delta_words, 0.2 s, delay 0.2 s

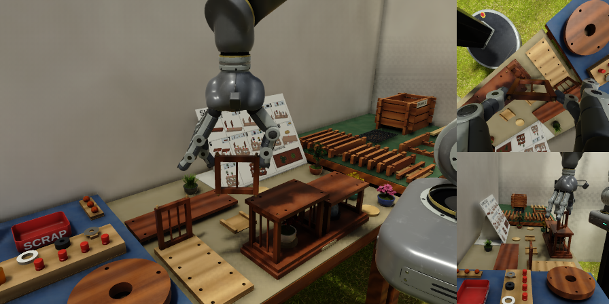R 9 251 636, -1 100 0, -100 -1 7, 86, tips 0 -58 176, 30 102 174, 0 51 178, -30 95 176. Base. Camera 524, -1 35 94, 100 3 0

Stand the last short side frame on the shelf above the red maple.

R right 50 up 10 away 19 cw 28 close 15t500515499i500505497m500478497r500500500 B500500500
